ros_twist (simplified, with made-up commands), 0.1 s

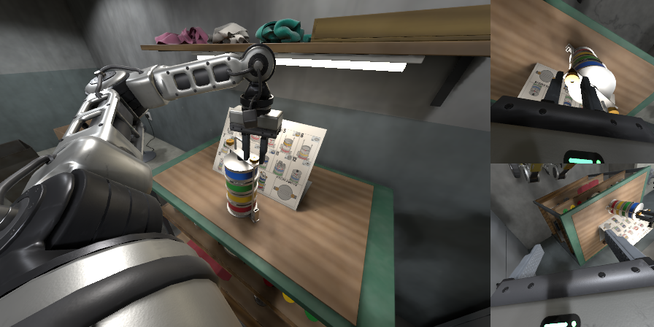R 222 -260 1267, 11 52 -85, -13 85 50, 110. L 353 319 1118, 0 0 -100, -42 91 0, 32. Base. Head 49 35. Camera 98 66 1352, 54 61 -58, 75 -66 0

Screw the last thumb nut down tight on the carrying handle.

right_twist: {linear: {x: 0.000, y: 0.000, z: 0.000}, angular: {x: 0.00, y: 0.00, z: 0.00}}
right_gripper: {position: 0.110}
left_twist: {linear: {x: 0.000, y: 0.000, z: 0.000}, angular: {x: 0.00, y: 0.01, z: 1.94}}
left_gripper: {position: 0.038}
cmd_vel: {linear: {x: 0.000, y: 0.000}, angular: {z: 0.00}}
head: {pan: 0.00, tilt: 0.00}
